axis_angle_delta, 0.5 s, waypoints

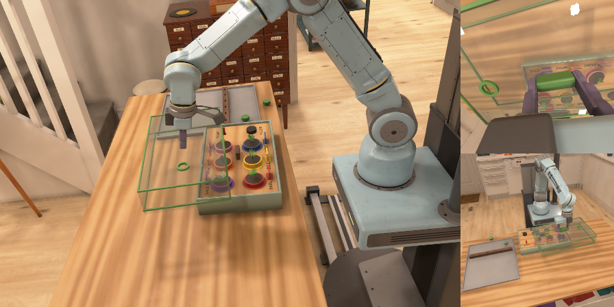R 604 38 201, 18 2 -98, 6 -100 -1, 49. Base. Camera 436 912 760, 5 -82 -57, -99 2 -11

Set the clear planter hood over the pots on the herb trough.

position: -11.2 -8.5 0.8; rotation: -0.10 0.06 -0.99 4.7; gripper: 3.8
base: 0.0 0.0 0.0
